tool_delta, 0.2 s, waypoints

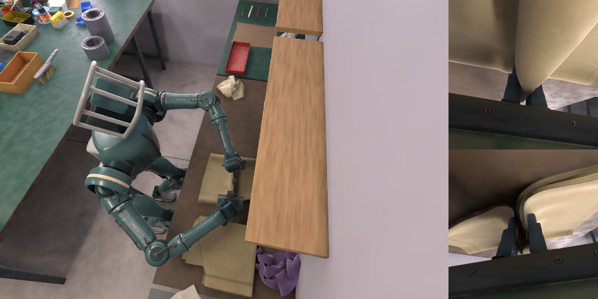R 33 1109 430, 6 79 61, -99 0 10, 15. L 57 1104 609, 9 85 53, -98 -1 18, 9. Base. Camera 1929, 0 85 53, 100 0 0

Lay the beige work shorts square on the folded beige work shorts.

R498500498500500501493 L499500498500500499497 B500500500
